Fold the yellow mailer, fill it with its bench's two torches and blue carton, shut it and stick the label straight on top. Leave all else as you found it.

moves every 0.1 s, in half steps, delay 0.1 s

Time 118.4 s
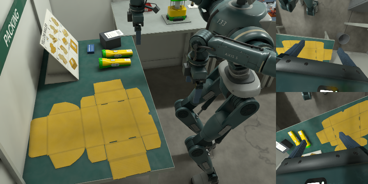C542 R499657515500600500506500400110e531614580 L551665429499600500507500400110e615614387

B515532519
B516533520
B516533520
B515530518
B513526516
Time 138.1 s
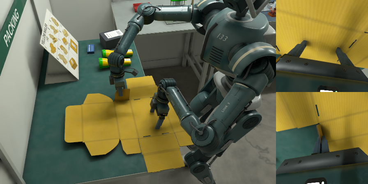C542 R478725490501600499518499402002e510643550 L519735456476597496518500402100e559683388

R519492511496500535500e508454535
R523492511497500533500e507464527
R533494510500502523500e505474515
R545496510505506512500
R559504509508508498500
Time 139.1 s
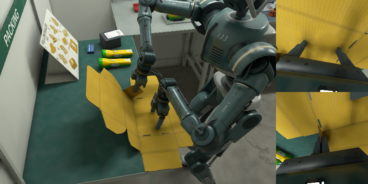C542 R497723493472596503505505400003e512632556 L520735456476597496516500401100e559683388

R540550495484506484500e500528516
R518534492486504487500e500522512
Re501518514
hold
hold
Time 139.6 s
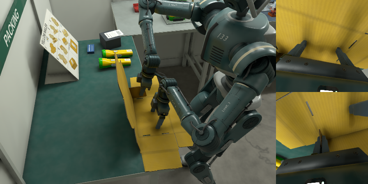C542 R503728494476597501501501400003e511635556 L520735456476597496516500401100e560683388

hold
R508526493
R515534495
R516540496
R516538496
R509532496
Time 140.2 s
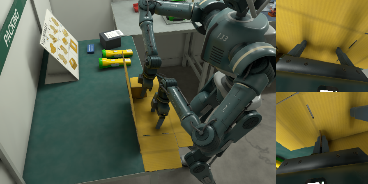C542 R505731494475597501500501400003e511637556 L520735456476597496516500401100e559683388

R505526496
hold
hold
R502530497496502491504
R506540497498506492500
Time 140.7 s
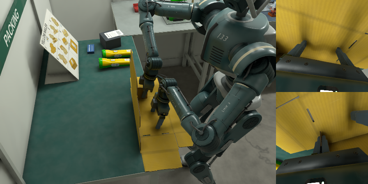C542 R506732494476597500500500400002e511638557 L520735456476597496516500401100e559683388

R505546499498506492500
R507548500500506493500
R506540501
R506534501500504496500
hold
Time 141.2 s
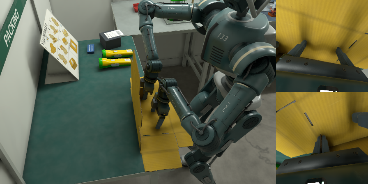C542 R507736493478597501496500400003e511641555 L520735456476597496516500401100e559683388

hold
R506534501500502496490 L496492475501496498493
L497460454505496499480e517466455
L492450438514500499500
L492464430524506498481
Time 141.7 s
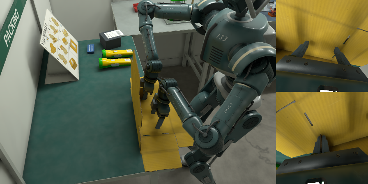C542 R507736493478597501495500400002e511641555 L520730450477597499517503402082e561680383

L489482427530508497500
L488492428533506496483
L486496429533506496500
L486496429530508497483
L486494429530508497500
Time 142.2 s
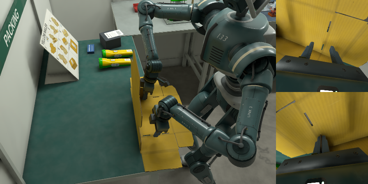C542 R507736493478597501495500400002e511641555 L517726431480594526511529405050e580670365

L488496428532508498483
L487494427532508498500
L486494429532508498483
L479494432533508496500
L471496439531506495487
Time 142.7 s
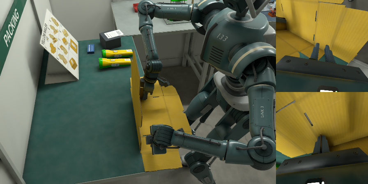C542 R507736493478597501495500400002e511641555 L515724414484585551506552415020e593665360

L449498456530504497500
L429504475530504497493
L415506487528502496500
L412508493525500494500
L434508515521500496500
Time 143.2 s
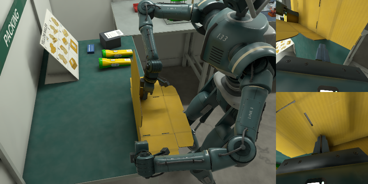C542 R507736493478597501495500400002e511641555 L501723403490568573506574432000e580672366

L470508552517500498500e469514526
L505508563512500500500
L530508548507500500500
L548506528501500505500
L563502518495498516500
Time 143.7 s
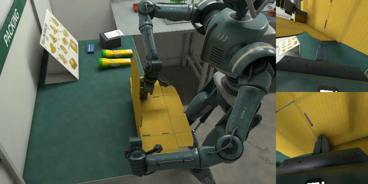C542 R507736493478597501495500400002e511641555 L497724414491556582506583444000e573677372

L568500523492498521500
L563500539488500521500
L550500557485500521500
L533498570485500521500
L510500578485498521500
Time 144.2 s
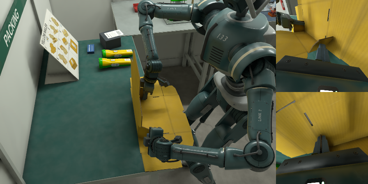C542 R507736493478597501495500400002e511641555 L512724424478562575491576435000e593673362

L489500579484496523500
L465502579485498521500e461514515
L443500562489498515500e442518524
R505534503 L446500540494498506500
L471502518
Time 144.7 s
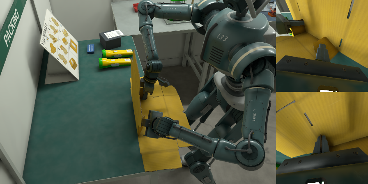C542 R507736493477597501495500400002e511641555 L505723443465566567481565426000e588675365

hold
hold
hold
L527502474505502496500
L556502447509504489500
L552504426514504480500
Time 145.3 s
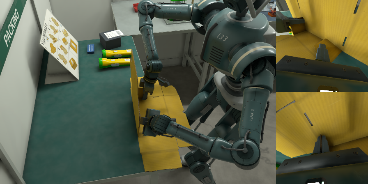C542 R507736493477597501495500400002e511641555 L506723442465566567481565426000e587675365

L529504422520504474500
L524500440525496480500
L534496462529488489500
L539494472530482492500
L538494474530480492500
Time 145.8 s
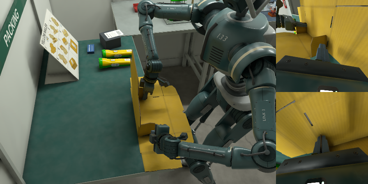C542 R507736493477597501495500400002e511641555 L517723426473556578494580440000e600670360

L545496478531480495500
L550498483530482497500
L544500491523486497500
L536504498514490499500
L531504502509492501500
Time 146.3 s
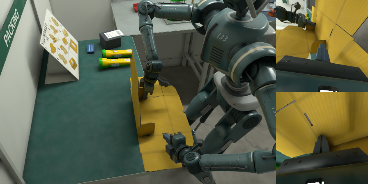C542 R507736493477597501495500400002e511641555 L529722421463538585505592461000e614664358

L529504503509494501500
L530504504509496501500
L532504505509494501500
L535506507509494501500
L542508508509494501500
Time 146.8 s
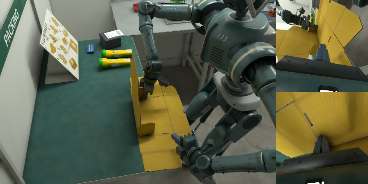C542 R507736493477597501495500400002e511641555 L538722421457530585506595470000e620661358

L543506506511492502500
L544506507511492502500
L559508509512490503500e580526537
L577512510517486503500e608536561
L588518512519484504500e622542585
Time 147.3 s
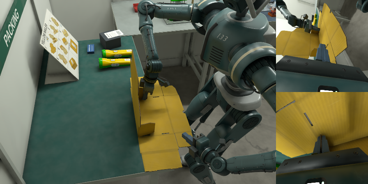C542 R507736493477597501495500400002e511641555 L549723423450522584506597478000e636665364

L587526514519484504500e613544600
L562552513514488504500e576562600
L528582512508494502500e532586593
L493590519e493596575
L472580532e471582550
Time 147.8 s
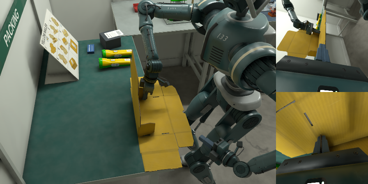C542 R507736493477597501495500400002e511641555 L570735426439507579504600494000e659681388

L452550551e465558528
L438514566
L449468551
L470430527498500496500
L484424507490502489500
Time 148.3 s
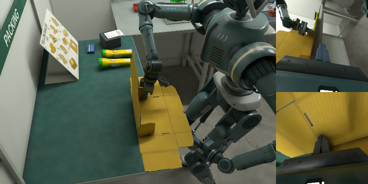C542 R507736493477597501495500400002e511641555 L560745439439507579504600494000e653695396

L487432502480504483500e498428420
L483442506475512483500
L475450511475520483500
L468458519477524484500
L464464523474524485500
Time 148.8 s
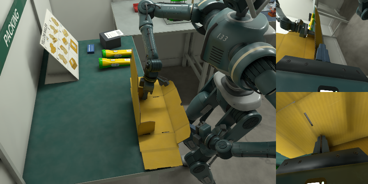C542 R507736493478597498495497400002e511642557 L555727441448529580516596476000e647678375

L461474523475522488500e393464442
L459478527477520489500e422508480
L454484527476520490500e433546503
L449490528474522489500e424570518
L443498527471522490500
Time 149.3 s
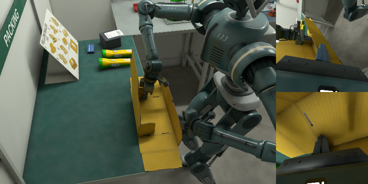C542 R507736493477597501495500400002e511641555 L546719447469552580519586452000e623673362

L438504524472524493500
L457506514481516496500
L495504497501498498500
R505534503 L528502484517484503500
L541502478524480507500
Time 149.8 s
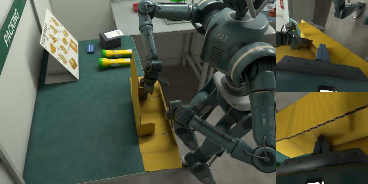C542 R507736493477597501495500400002e511641555 L536718452483567573515575435000e607685367

L539506477525480508500
L537512476525480508500
L534516474524480510500
L532520472523480511500
L528524475523480511500
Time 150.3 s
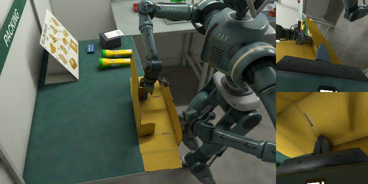C542 R507736493477597501495500400002e511641555 L548720446464546581519589458000e627671362

L526528478523480511500
L522526485517484510500
L510514494509490505500
L500504500
L497502501
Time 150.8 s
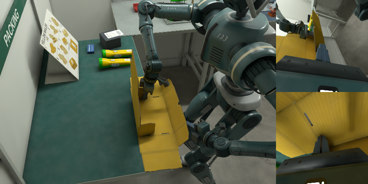C542 R507736493477597501495500400002e511641555 L555726441448529581516596476000e647677375

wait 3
L496502500
hold
L496502500
hold
hold
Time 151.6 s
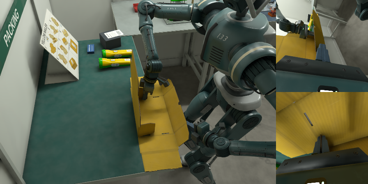C542 R507736493477597501495500400002e511641555 L554726441448529580516596476000e647678375

L519514460498504499500
L534526422497508498500
L524526424493520496500
L497518445489530496500e446480454
L479510460485534494500
